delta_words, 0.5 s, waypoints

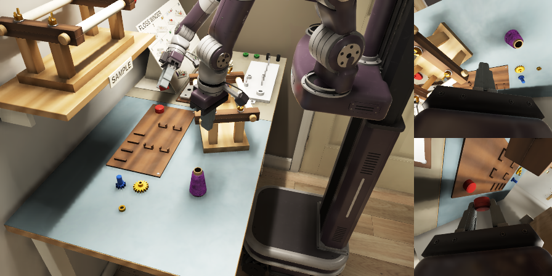R -156 605 1062, -35 62 -71, 41 -58 -71, 33. L 6 534 726, -6 99 13, -67 5 -74, 0. Base. Camera 700, 1 63 78, 100 -1 0

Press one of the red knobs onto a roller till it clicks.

R right 68 up 22 away 63 tipnear 27 cw 25 tipright 28 close 10 L left 5 down 22 away 24 tipaway 5 cw 20 tipleft 4 B500500500
